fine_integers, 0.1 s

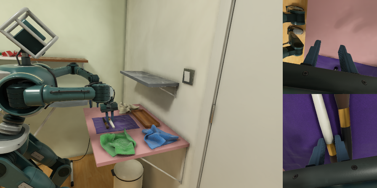R 470 13 21, 9 0 -100, -100 0 -9, 22. L 388 190 70, 0 0 -100, 100 0 0, 39. Base. Camera 230 -996 490, 40 88 -26, 91 -40 7
46978,1343,2109,-21823,21724,-989,2194,38801,18975,6972,22195,22210,79,3944,0,0,0

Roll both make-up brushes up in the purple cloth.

46977,1343,2108,-21816,21725,-990,1957,38812,18945,6954,22196,22210,78,3944,-20,26,-1
